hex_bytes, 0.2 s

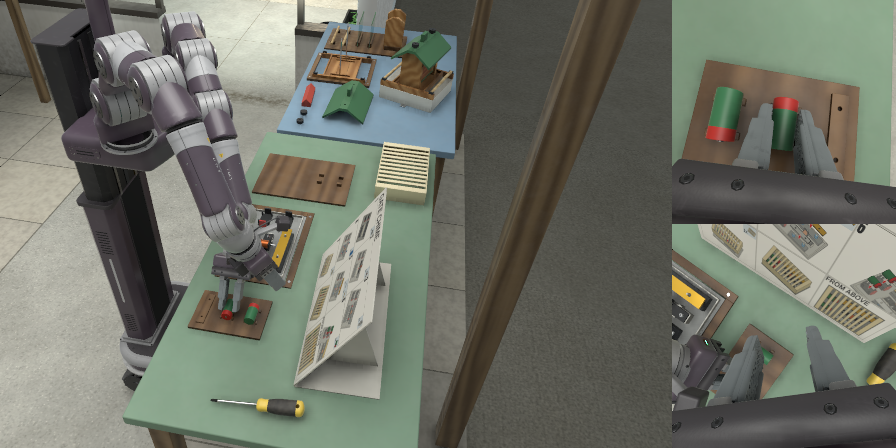R -100 869 803, 35 91 24, 57 0 -82, 44. L -214 1039 859, -10 79 -60, -98 0 18, 25. Base. Camera 1074, 3 66 75, 100 -5 0

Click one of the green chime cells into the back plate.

80080080080080080085C86E7FF75E800800800D42800800800
